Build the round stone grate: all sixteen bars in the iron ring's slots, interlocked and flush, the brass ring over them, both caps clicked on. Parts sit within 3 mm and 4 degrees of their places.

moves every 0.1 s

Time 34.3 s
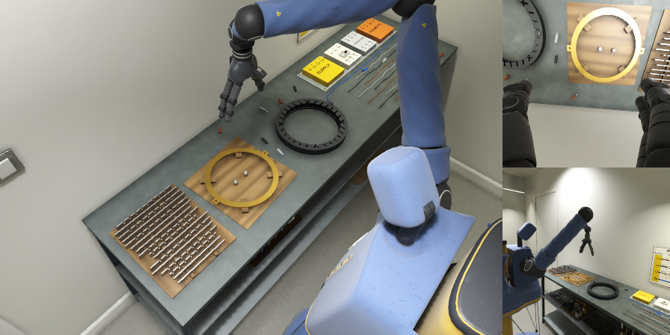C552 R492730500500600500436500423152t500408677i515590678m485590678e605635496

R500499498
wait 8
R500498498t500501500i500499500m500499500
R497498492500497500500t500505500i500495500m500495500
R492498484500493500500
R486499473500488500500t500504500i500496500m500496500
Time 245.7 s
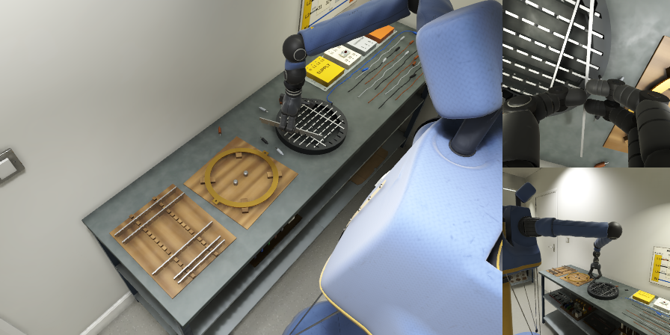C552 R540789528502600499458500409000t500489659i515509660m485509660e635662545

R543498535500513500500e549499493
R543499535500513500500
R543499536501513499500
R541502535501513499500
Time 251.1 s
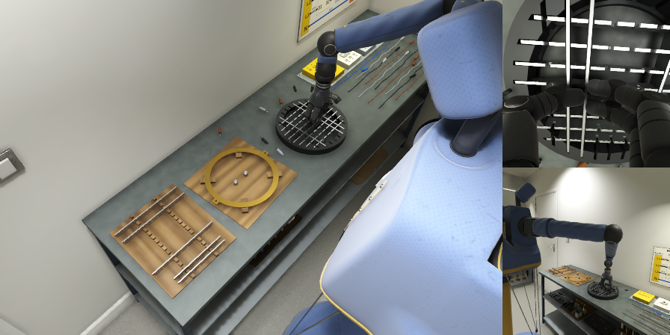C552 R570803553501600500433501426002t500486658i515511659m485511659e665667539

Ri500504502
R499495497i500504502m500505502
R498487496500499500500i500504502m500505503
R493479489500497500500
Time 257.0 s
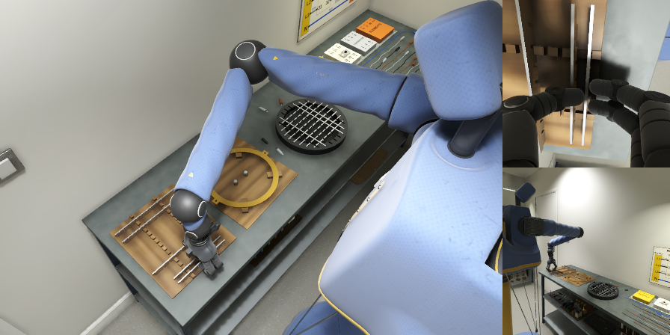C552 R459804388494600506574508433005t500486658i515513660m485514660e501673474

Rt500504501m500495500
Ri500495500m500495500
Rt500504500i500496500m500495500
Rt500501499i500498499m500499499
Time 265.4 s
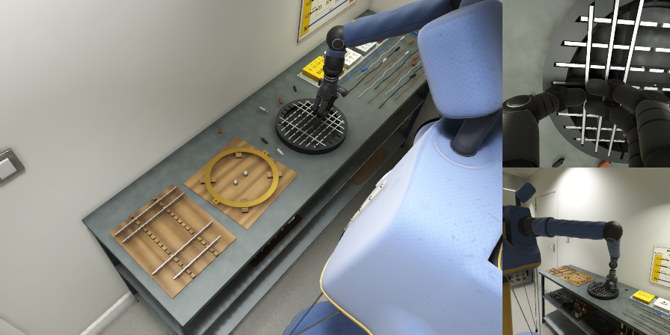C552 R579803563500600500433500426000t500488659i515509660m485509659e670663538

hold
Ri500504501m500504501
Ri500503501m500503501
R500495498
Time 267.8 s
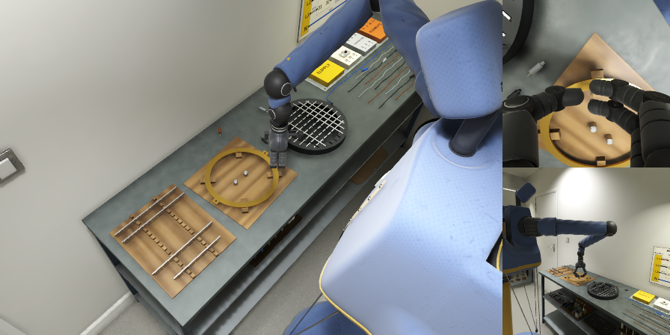C552 R521793484501600501499501400005t500485659i515513660m485513660e596659543

R467498454499488500500e446502487
R467498454500488501500
R468499453500488501500
R468499454500488500500
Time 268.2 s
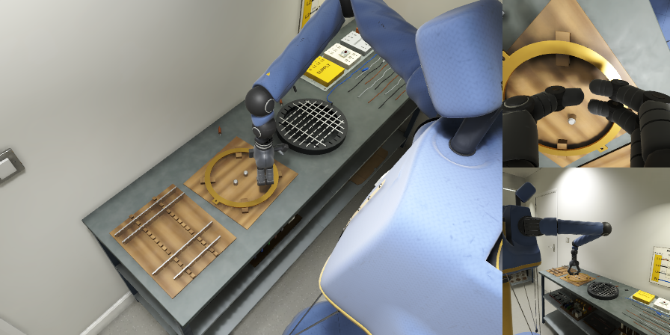C552 R507793465500600501516501401005t500485659i515513660m485513660e572660536

R468499455500488500500e448504477
R467499454500488500500e450502475
R467498453499488501500e452503473
R468499454499488500500e454505472
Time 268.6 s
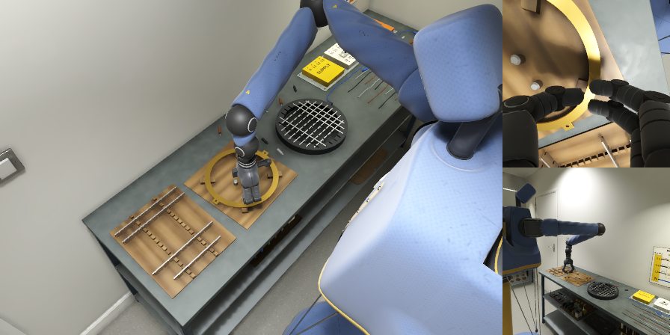C552 R494793446500600501533501406005t500485659i515513660m485513660e549662525

R467497455500488501500e455503470
R468501454500488500500e456506468
R468499453500488501500e458504466
R467498454500488501500e460502465
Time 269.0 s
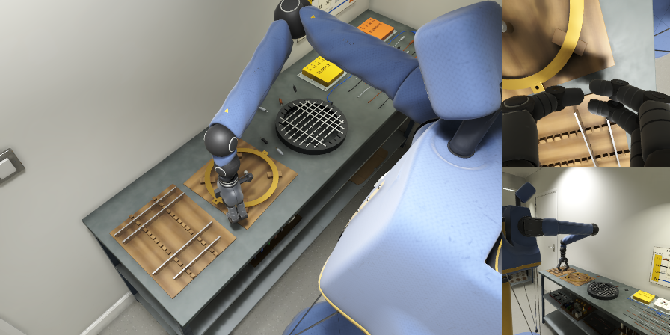C552 R480793427500600501549501413005t500485659i515513660m485513660e530662510

R467499454500488501500e461502463
R468500454500488500500
R468500454500488500500
R468502455500489501500
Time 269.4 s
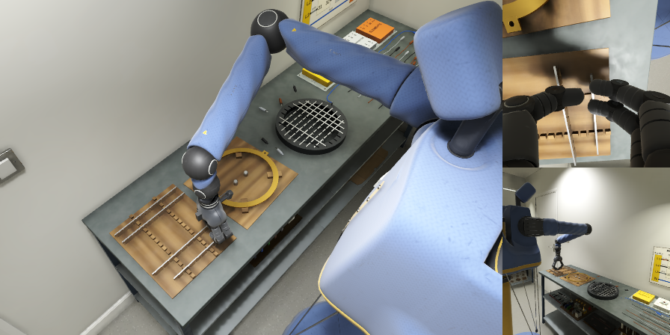C552 R466793408500600501564500423005t500485659i515513660m485513660e513663493

R469505457500489501500e470505462
R475508465500491501500
R483510476500494501500
R491508487499497501500
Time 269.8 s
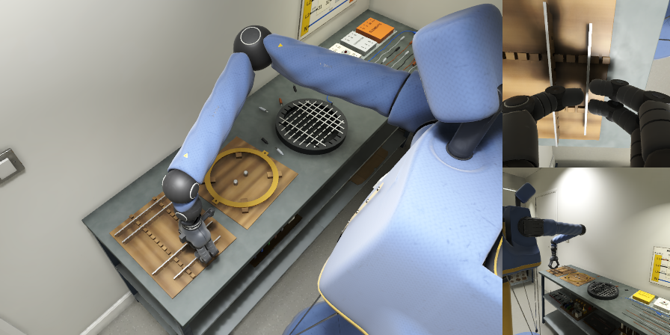C552 R456797393500600501573501431005t500485659i515513660m485513660e503666479

R497505494
hold
hold
hold
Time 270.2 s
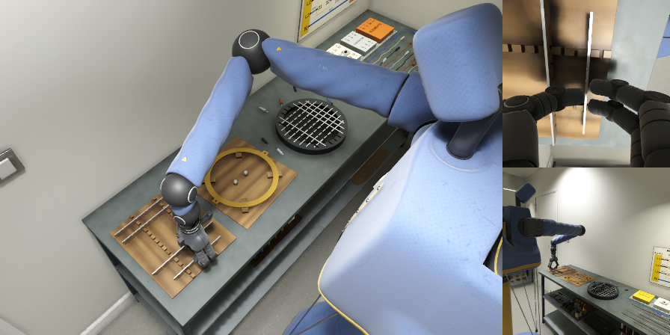C552 R455798392499600500573500432005t500485659i515513660m485513660e503667478

R501504499
R501509499501499500500
R501511499
R500509499
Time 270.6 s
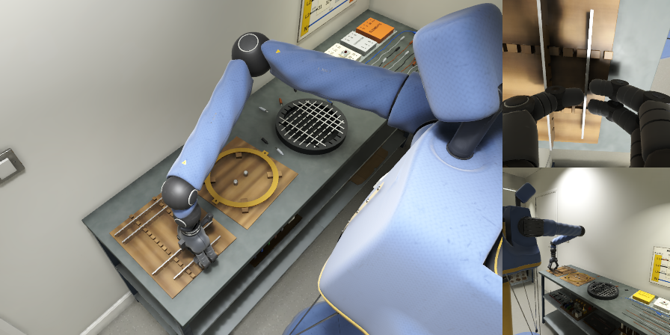C552 R455801392499600501574501433005t500485659i515513660m485513660e502669477

R501508500
R501506499
R501503499
hold
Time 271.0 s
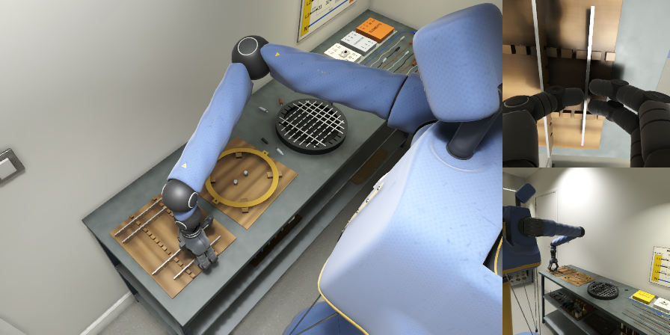C552 R455804392499600501574501433005t500485659i515513660m485513660e502671477

hold
hold
Rt500505500i500495500m500495500
hold
Rt500505500i500495500m500495500
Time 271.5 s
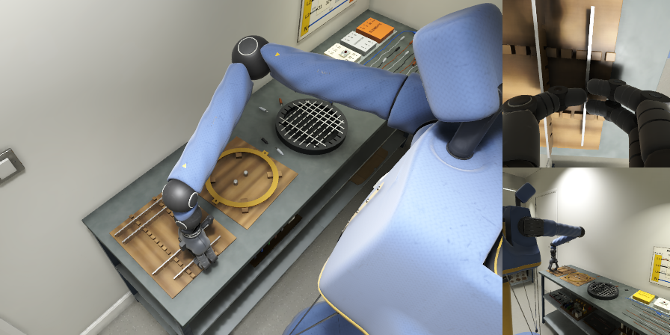C552 R455804392499600501574501433000t500489659i515509660m485509660e502671477

Rt500501499i500499499m500499499
Rt500503497i500497498m500498498
Rt500506496i500495497m500496497
Rt500507495i500494497m500494497
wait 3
R500498499
R500496499
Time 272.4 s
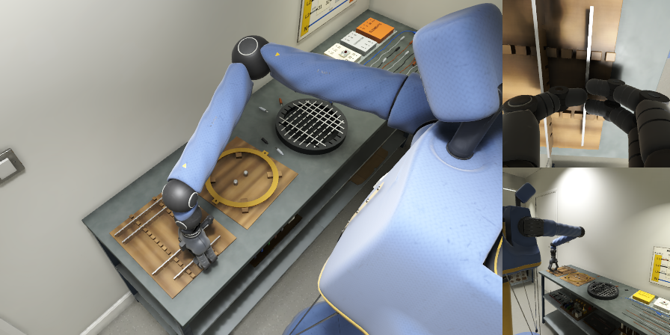C552 R455804392499600501574501433000t500490659i515509660m485509660e502671477

R500492499
R501486499
R501482499
R500479499
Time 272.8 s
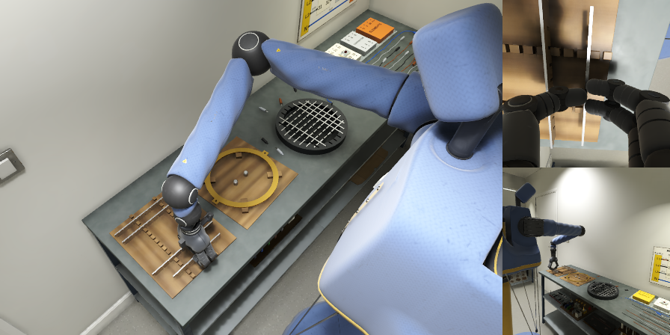C552 R455799392499600501574501433000t500490659i515509660m485509660e503668478

R503478503500502500500e503485506
R508478511500504500500e508484514
R516482523500507500500e517488526
R524487534500511499500
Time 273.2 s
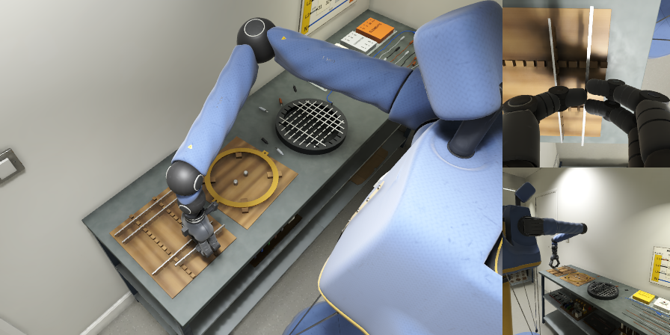C552 R460791399499600501569501427000t500490659i515509660m485509660e506662484

R530491542500514499500
R531495544500515500500
R532498544500515500500
R532499544500515499500e537499540
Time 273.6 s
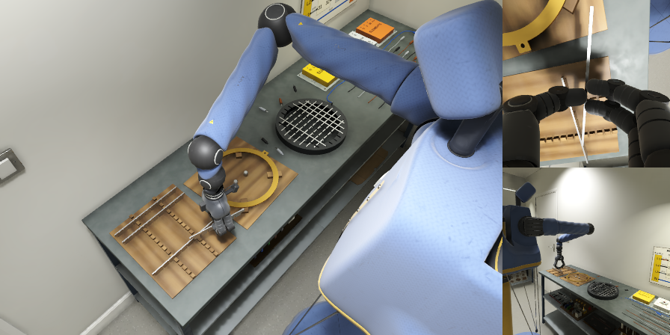C552 R473789418499600500552501414000t500490659i515509660m485509660e520662501

R531498544500515499500
R530498544500515499500
R531499544500515499500e543500536
R531499544501515499500e544496533
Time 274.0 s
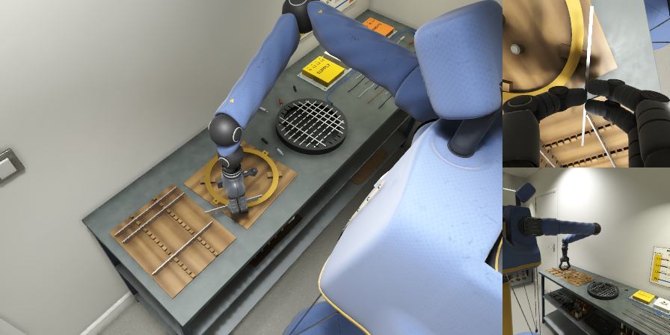C552 R486789437500600500532500405000t500490659i515509660m485509660e538661517

R531498543501515499500
R531498543500515499500
R532499544500515499500
R531499544500515499500
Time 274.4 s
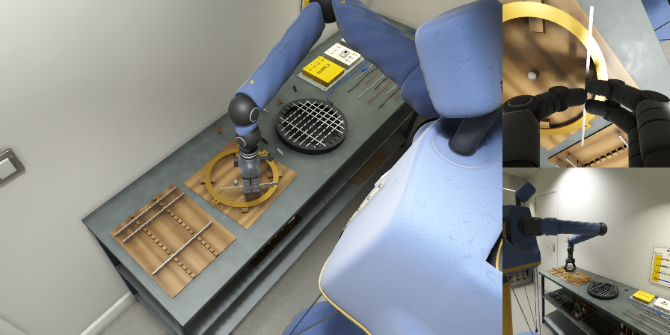C552 R499789456500600500510500401000t500490659i515509660m485509660e559660530

R530498544501515499500e553496524
R531499543501515499500e554495522
R530498543501515499500e554497519
R531497544500515499500e557498517
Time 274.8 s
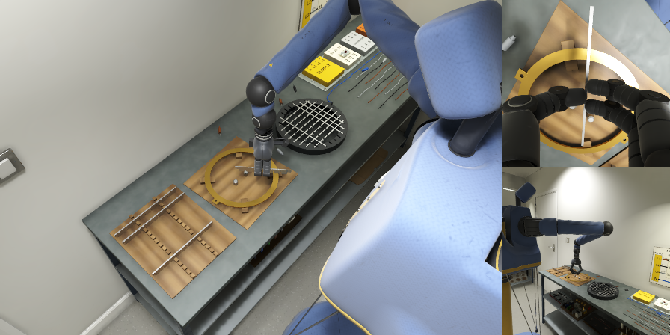C552 R511789475501600500488500401000t500490659i515509660m485509660e581659539

R531499543500515499500e556501514
R530497544501515500500e557499512
R531499544501515500500e556500509
R530498544501515500500e555497507
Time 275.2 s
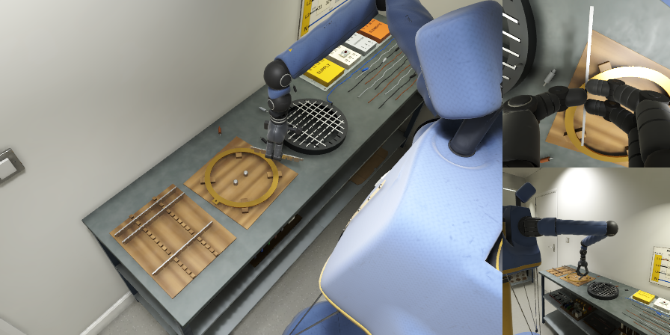C552 R525789494501600500467500406000t500490659i515509660m485509660e605658544

R530499544501515499500e553499505
R530499544501515499500e550501502
R531499544500515499500e550503500
R531499544500515500500e549503498
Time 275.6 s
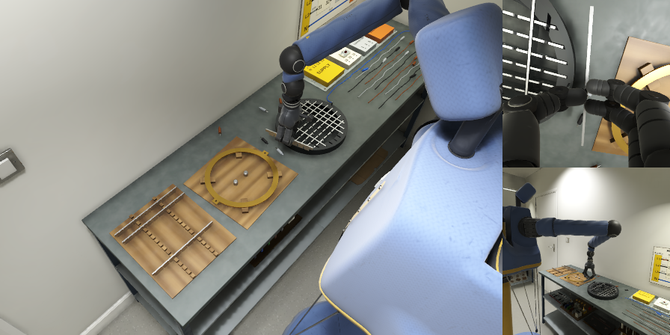C552 R537789513502600499447500415000t500490659i515509660m485509660e626658545

R530502542501514500500e543503497
R528507539501513499500e536506497
R521511529501510499500e525507498
R511514517501506500500e512505499
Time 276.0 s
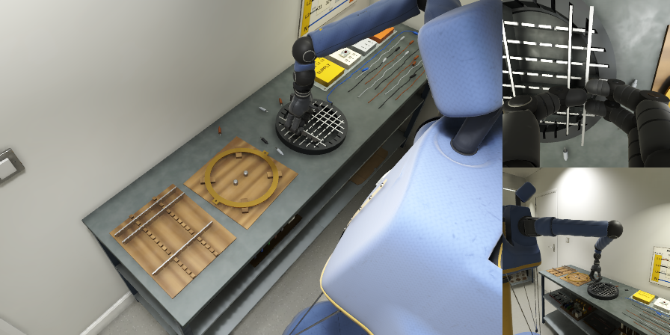C552 R547792527503600499435501424000t500490659i515509660m485509660e641660544

R504513505e503506500
R501506500501501500500
hold
hold
